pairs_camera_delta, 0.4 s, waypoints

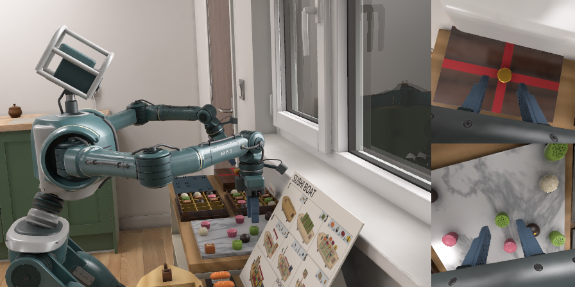R 104 201 1557, 5 98 18, 15 17 -97, 42. L 62 66 2180, 46 86 22, 14 17 -97, 46. Base. Camera 544, -5 -98 -18

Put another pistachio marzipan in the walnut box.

R: position x=+2 y=+23 z=+5 grip=-7 | L: position x=+0 y=+0 z=+0
